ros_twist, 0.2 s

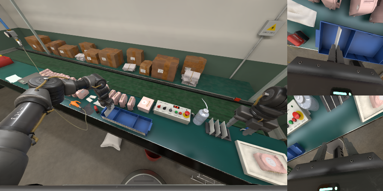R 336 -447 307, 0 0 -100, -60 -80 0, 56. L 612 287 97, 1 0 -100, -38 -92 0, 2. Base. Head 0 46. Camera 131 0 746, 70 0 -72, 0 -100 0

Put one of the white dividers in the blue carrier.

right_twist: {linear: {x: 0.000, y: 0.000, z: 0.000}, angular: {x: 0.00, y: 0.00, z: 0.00}}
right_gripper: {position: 0.056}
left_twist: {linear: {x: -0.001, y: 0.000, z: -0.075}, angular: {x: 0.00, y: 0.00, z: 0.00}}
left_gripper: {position: 0.000}
cmd_vel: {linear: {x: 0.000, y: 0.000}, angular: {z: 0.00}}
head: {pan: 0.00, tilt: 0.00}
